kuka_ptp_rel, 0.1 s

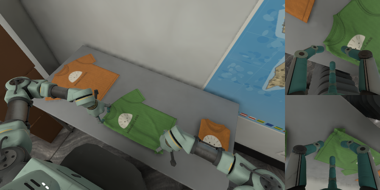R joints 85 47 -101 130 -136 91 149, 397 -174 101, 13 7 -99, -1 100 7, 52, tips 0 -34 147, 29 17 147, -29 17 147. L joints 70 55 -83 132 -144 101 16, 395 216 98, 15 -8 -99, 85 -50 17, 52, tips 0 34 147, 29 -17 146, -30 -17 146. Torso joints 330. Base. Camera 160 -128 888, 49 21 -85, 43 -90 3

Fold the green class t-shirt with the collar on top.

R: PTP_REL {A1 0.80, A2 -0.60, A3 0.45, A4 -2.85, A5 2.21, A6 0.19, A7 -2.74}
R: GRIP(51.5)
L: PTP_REL {A1 1.46, A2 -1.08, A3 -0.09, A4 -2.88, A5 1.54, A6 0.95, A7 -2.26}
L: GRIP(52.5)
